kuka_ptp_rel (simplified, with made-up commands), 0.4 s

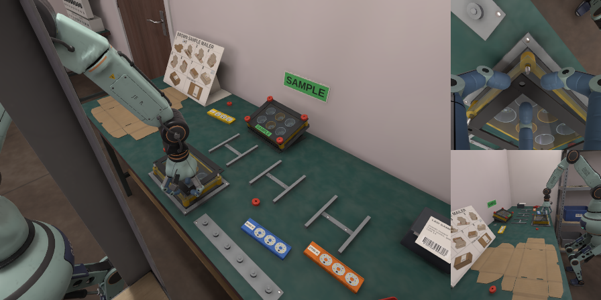R joints 15 25 115 5 30 -124, 405 -112 64, 1 0 -100, -26 97 0, 40, tips 0 -28 133, 24 14 132, -24 14 132. Torso joints 227. Base. Camera 161 -619 694, 48 59 -65, 75 -66 -4

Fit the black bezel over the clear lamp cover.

PTP_REL {A1 -0.12, A2 1.48, A3 -1.02, A4 0.03, A5 -0.47, A6 -1.50}
GRIP(40.4)
